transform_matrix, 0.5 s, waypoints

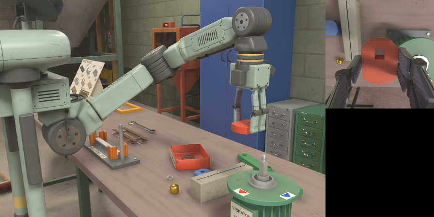R 581 -388 237, 0 1 -100, 1 -100 -1, 54. Base. Camera -36 -959 469, 52 82 -23, 84 -54 -2
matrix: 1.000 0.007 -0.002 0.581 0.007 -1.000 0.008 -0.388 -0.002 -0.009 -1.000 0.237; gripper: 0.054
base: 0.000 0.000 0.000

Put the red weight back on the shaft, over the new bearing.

matrix: 1.000 0.007 -0.001 0.506 0.007 -1.000 0.004 -0.495 -0.001 -0.004 -1.000 0.226; gripper: 0.044
